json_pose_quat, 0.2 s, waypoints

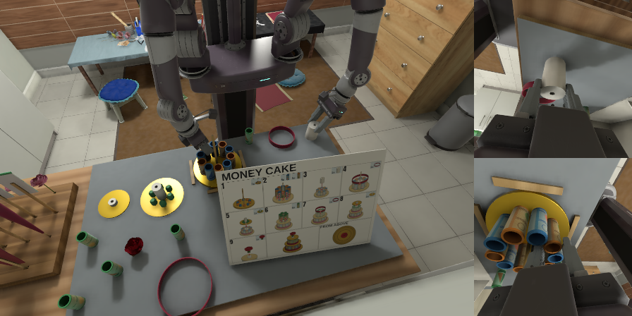R 352 -204 91, -10 30 -95, -95 -32 0, 36. L 338 224 78, 2 -43 -90, 100 6 0, 41. Base. Camera 885 -193 725, -58 11 -81, 22 97 -3
{"right": {"position": [0.352, -0.204, 0.091], "rotation": [0.093, -0.804, 0.574, 0.129], "gripper": 0.036}, "left": {"position": [0.338, 0.224, 0.078], "rotation": [0.160, 0.670, 0.709, -0.152], "gripper": 0.041}, "base": [0.000, 0.000, 0.000]}

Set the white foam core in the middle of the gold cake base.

{"right": {"rotation": [0.094, -0.804, 0.574, 0.128]}, "left": {"gripper": 0.039}}
